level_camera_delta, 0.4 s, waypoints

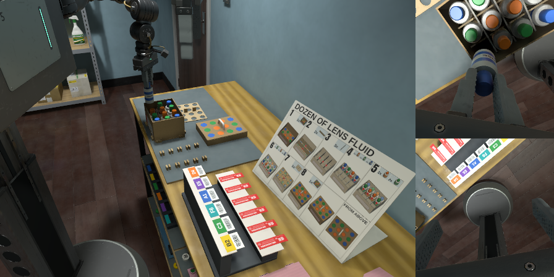R -29 167 555, 0 100 0, -9 0 -100, 110. L -246 519 1140, 0 100 0, -40 0 -92, 21. Base. Camera 730, 0 58 82, 100 -1 0

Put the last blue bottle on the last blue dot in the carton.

R501500500 L500551500500500500479 B500500500
